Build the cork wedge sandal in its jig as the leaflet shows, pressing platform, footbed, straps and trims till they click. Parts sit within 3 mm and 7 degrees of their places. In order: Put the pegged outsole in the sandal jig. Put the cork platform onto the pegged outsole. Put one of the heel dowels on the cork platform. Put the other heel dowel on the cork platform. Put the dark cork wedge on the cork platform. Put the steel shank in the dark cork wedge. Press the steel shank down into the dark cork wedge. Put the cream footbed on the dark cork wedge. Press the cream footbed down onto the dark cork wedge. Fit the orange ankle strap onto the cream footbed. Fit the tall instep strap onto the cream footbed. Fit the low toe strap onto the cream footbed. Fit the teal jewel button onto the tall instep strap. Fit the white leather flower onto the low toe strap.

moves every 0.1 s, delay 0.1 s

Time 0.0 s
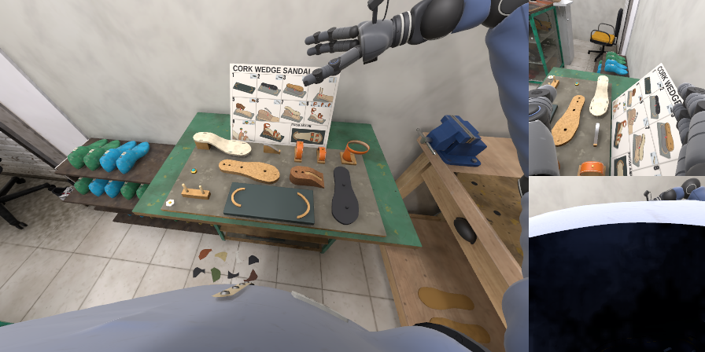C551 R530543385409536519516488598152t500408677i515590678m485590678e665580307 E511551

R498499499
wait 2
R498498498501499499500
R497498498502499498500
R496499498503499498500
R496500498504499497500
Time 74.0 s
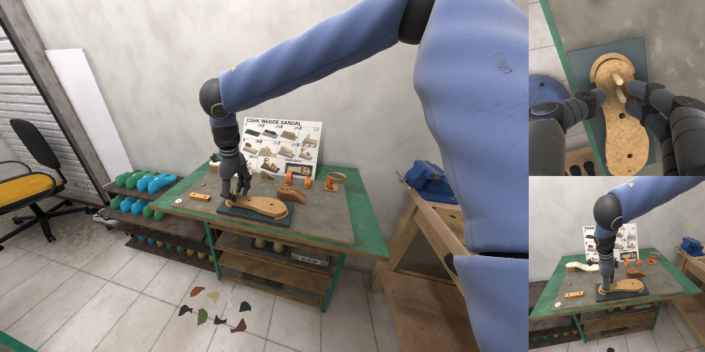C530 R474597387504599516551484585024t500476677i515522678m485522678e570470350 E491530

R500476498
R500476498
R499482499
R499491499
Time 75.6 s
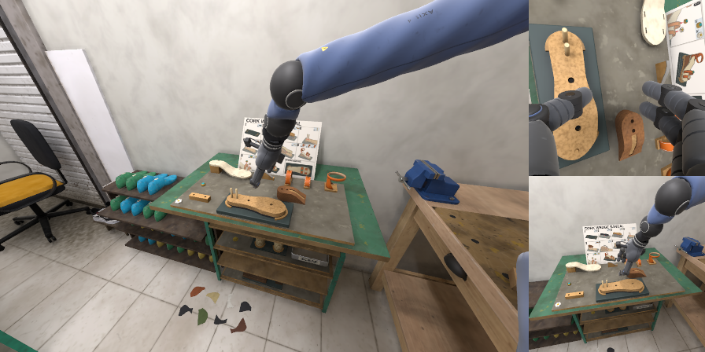C530 R503582396482586547541463583064t500456677i515542678m485542678e617471331 E491530

R554514519482491498500e551535493
R546518517473490504500e544538498
R531520513476492507500e522520498
R517520507484495506500e498490494
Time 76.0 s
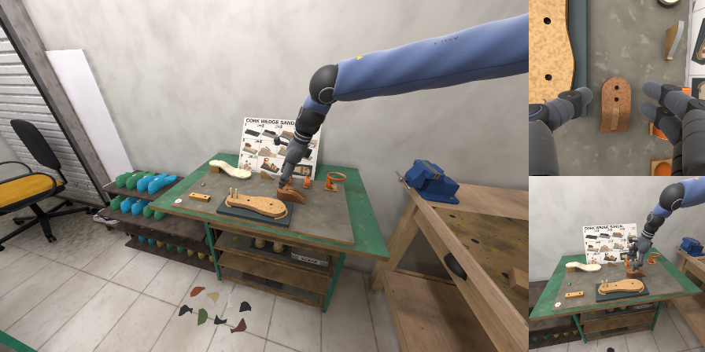C530 R522590402474595516530493595064t500456677i515543678m485542678e633482328 E491530

R506511501493498503500e490481493
Re495490496
R501499499500500500500
hold
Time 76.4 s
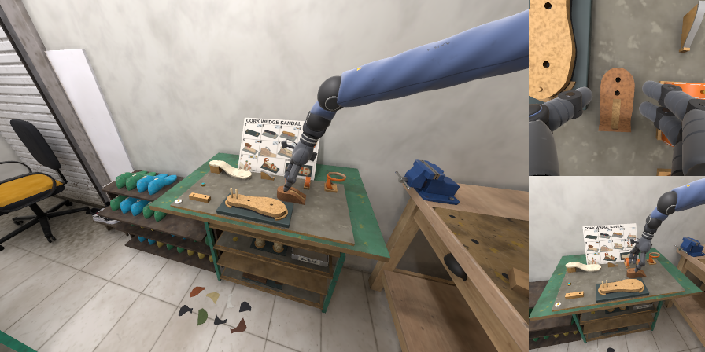C530 R524593403471595509528500596064t500456677i515543678m485542678e631477327 E491530

R500500500
R499506499
R499513498e500507505
R500520499e499508507
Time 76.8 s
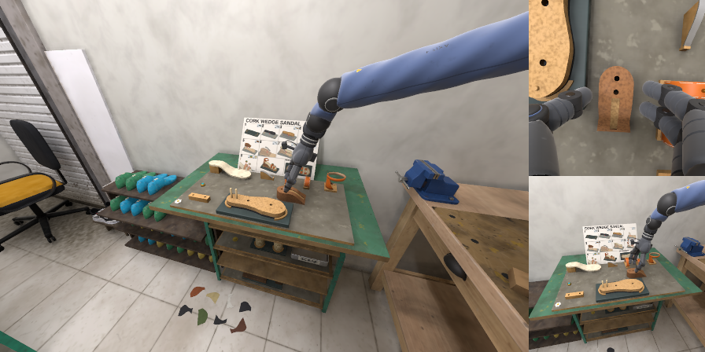C530 R524596403471595509528500596064t500456677i515543678m485542678e631478327 E491530

R500522499e499509509
R500519499e500509508
R499513498500500500500e500507506
R499506498
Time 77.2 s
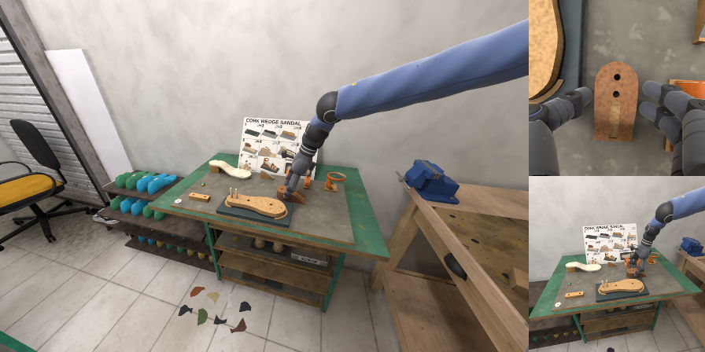C530 R524605403471595509528500596064t500456677i515543678m485542678e630480330 E491530

hold
hold
hold
Rt500505500i500495500m500495500
hold
